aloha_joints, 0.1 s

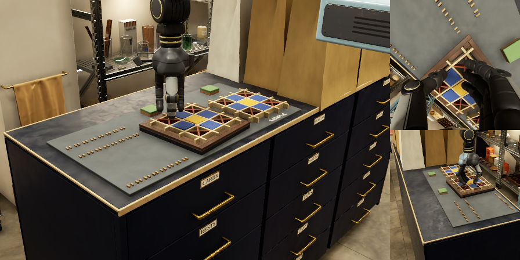R joints -18 57 -7 110 31 18 28, 623 140 94, -5 5 -100, 72 -69 -7, 35, tips 0 -30 176, 30 29 178, 0 28 178, -30 28 178. Torso joints 826. Base. Camera -177 997 574, 58 -70 -42, -76 -65 2
[-0.320, 0.987, -0.125, 1.921, 0.537, 0.318, 0.495, 0.23, 0.000, -0.030, 0.176, 0.030, 0.029, 0.178, 0.000, 0.028, 0.178, -0.030, 0.028, 0.178, 0.826, 0.000, 0.000, 0.000]

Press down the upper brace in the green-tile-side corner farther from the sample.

[-0.329, 0.989, -0.131, 1.913, 0.552, 0.322, 0.487, 0.23, 0.000, -0.031, 0.176, 0.030, 0.029, 0.178, 0.000, 0.029, 0.178, -0.030, 0.029, 0.178, 0.826, 0.000, 0.000, 0.000]
